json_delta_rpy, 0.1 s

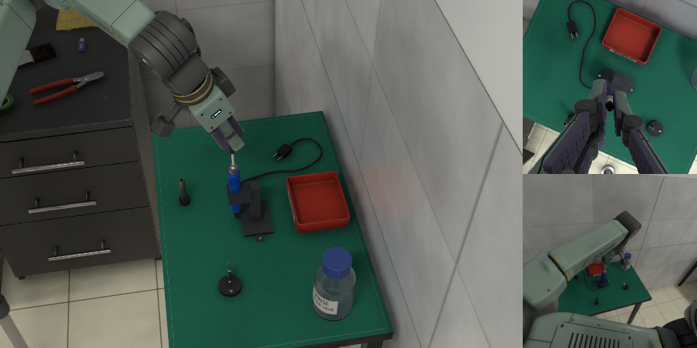R 625 115 216, 34 18 -92, 47 -88 0, 6. Camera 619 -687 1020, 4 67 -74, 100 -8 -2

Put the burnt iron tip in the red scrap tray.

{"arm": {"position": {"x": 0.0, "y": 0.0, "z": 7.0}, "grip": 0.00}}
